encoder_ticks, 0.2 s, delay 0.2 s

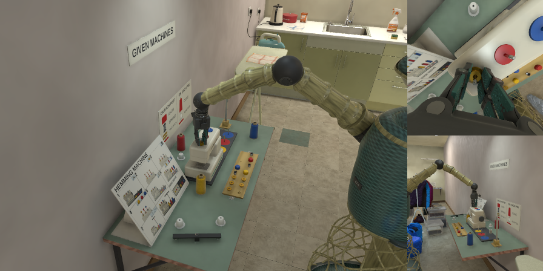R joints 128 -4 -35 86 37 -54 34, 812 -466 985, 1 0 -100, -98 -21 -1, 23. Torso joints 627. Base. Camera 921 979 1933, -7 -84 -54, -100 7 2
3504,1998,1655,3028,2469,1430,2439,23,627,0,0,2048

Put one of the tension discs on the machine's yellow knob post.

3508,1997,1654,3027,2467,1426,2440,34,627,0,0,2048
